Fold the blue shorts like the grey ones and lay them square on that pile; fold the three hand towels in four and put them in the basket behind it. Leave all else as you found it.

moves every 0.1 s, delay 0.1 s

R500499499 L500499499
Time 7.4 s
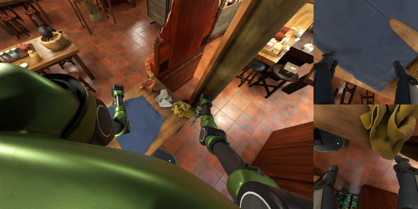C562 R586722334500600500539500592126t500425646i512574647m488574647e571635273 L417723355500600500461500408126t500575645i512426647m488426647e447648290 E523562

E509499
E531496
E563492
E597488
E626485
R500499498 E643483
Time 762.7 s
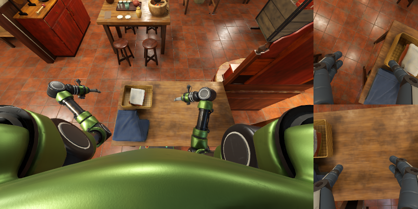C566 R553674336499594534600500503109t500436646i512563647m488563647e555651239 L372674348490594532595499532109t500564645i512438647m488438647e421645268 E500566

R512499498501500500500 L495498494500499502500
L499499498
hold
hold
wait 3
R500500500
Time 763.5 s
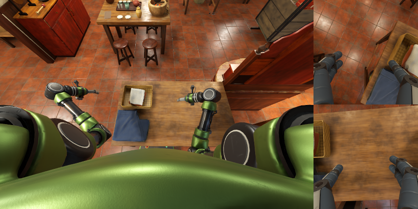C566 R557674336499594535600500503109t500436646i512563647m488563647e555651239 L370674346487594532594501533109t500564645i512438647m488438647e422645267 E500566

L500500500
hold
hold
L501499499
hold
hold
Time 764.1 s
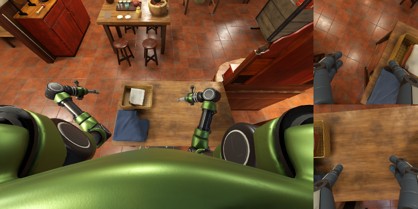C566 R557674336499594535600500503109t500436646i512563647m488563647e555651239 L370674346487594532594501533109t500564645i512438647m488438647e421645267 E500566

hold
hold
hold
hold
hold
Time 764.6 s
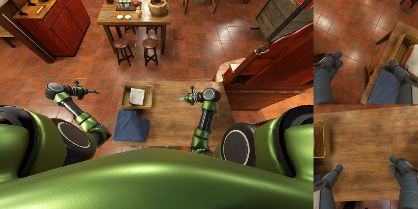C566 R557674336499594535600500503109t500436646i512563647m488563647e555651239 L370674346487594532594501533109t500564645i512438647m488438647e421645267 E500566

done
